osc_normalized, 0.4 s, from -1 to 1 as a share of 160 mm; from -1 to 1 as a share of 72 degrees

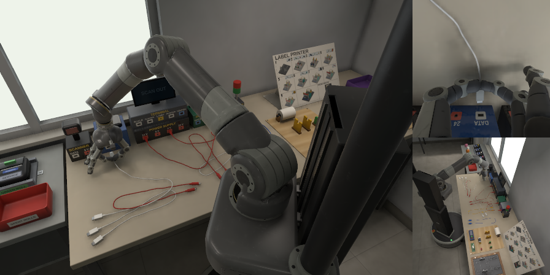R 680 -262 27, 6 5 -100, 77 63 8, 0, tips 0 -13 158, 30 98 175, 0 7 160, -30 103 173. Base. Camera 72 447 816, 20 -75 -63, -97 -24 -2

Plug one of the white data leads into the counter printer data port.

[0.013, -0.008, 0.003, 0.000, 0.000, 0.000, 1.00, 0.000, 0.000, 0.000, 0.000, -0.020, 0.008, 0.000, 0.000, 0.000, 0.000, 0.000, 0.000, 0.000, 0.000, 0.000]
